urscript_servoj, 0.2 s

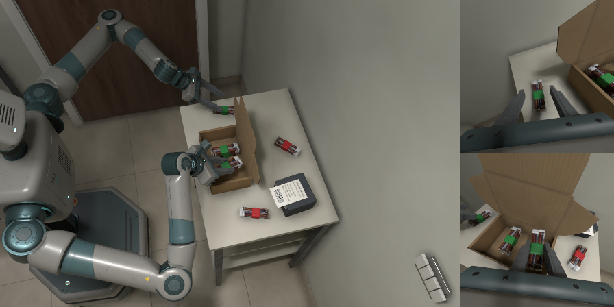R joints 75 23 -58 116 -132 96 55, 674 -15 123, 64 27 -72, 37 -93 -3, 34. L joints 84 63 -83 123 -132 63 59, 686 301 71, 75 -13 -65, -18 -98 0, 66. Torso joints 524. Base. Camera 571 -599 1296, 9 47 -88, 99 -13 3
servoj([1.3026, 0.3988, -1.0139, 2.0263, -2.2986, 1.6702, 0.9647]) # right
rq_move(187) # right
servoj([1.4742, 1.1080, -1.4465, 2.1509, -2.3029, 1.0913, 1.0267]) # left
rq_move(124) # left
set_torso([0.524])
set_base([0.000, 0.000, 0.0000])

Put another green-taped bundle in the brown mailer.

servoj([1.3800, 0.2857, -1.1400, 1.9756, -2.3797, 1.8053, 1.2176]) # right
rq_move(253) # right
servoj([1.4812, 1.1082, -1.4441, 2.1517, -2.2942, 1.0955, 1.0235]) # left
set_torso([0.521])
set_base([0.000, 0.000, -0.0003])
